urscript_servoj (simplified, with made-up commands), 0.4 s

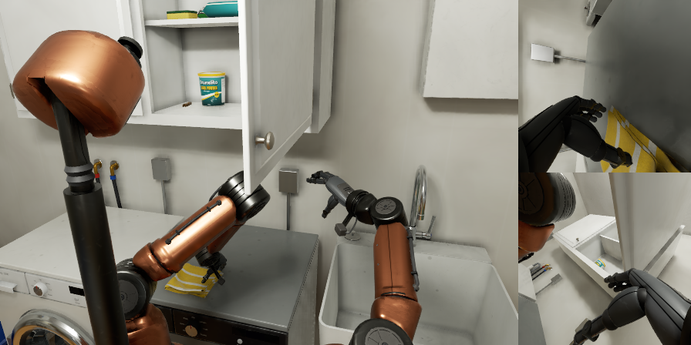R joints 16 81 94 69 -26 49 -61, 518 158 1247, -7 81 -58, -6 58 81, 81, tips 13 -11 103, 18 89 104, 3 89 106, -11 90 102. L joints -19 61 -72 135 -11 -36 18, 322 471 887, -22 41 -88, -87 -50 -1, 74, tips 13 3 104, 18 -83 105, 3 -82 105, -10 -83 103. Torso joints 135. Camera -18 -559 1629, 43 84 -33, 89 -46 -2
right: servoj([0.2857, 1.4222, 1.6483, 1.2051, -0.4513, 0.8512, -1.0675])
right: rq_move(0)
right: set_thumb([0.013, -0.011, 0.103])
right: set_index([0.018, 0.089, 0.104])
right: set_middle([0.003, 0.089, 0.106])
right: set_ring([-0.011, 0.090, 0.102])
left: servoj([-0.3325, 1.0580, -1.2535, 2.3591, -0.1891, -0.6292, 0.3188])
left: rq_move(22)
left: set_thumb([0.013, 0.003, 0.104])
left: set_index([0.018, -0.083, 0.105])
left: set_middle([0.003, -0.082, 0.105])
left: set_ring([-0.010, -0.083, 0.103])
set_torso([0.135])

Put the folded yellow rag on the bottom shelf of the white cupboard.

right: set_thumb([0.013, -0.010, 0.104])
left: servoj([-0.3406, 1.0468, -1.2619, 2.3619, -0.1950, -0.6203, 0.3150])
left: rq_move(26)
left: set_thumb([0.012, 0.001, 0.104])
left: set_index([0.018, -0.082, 0.105])
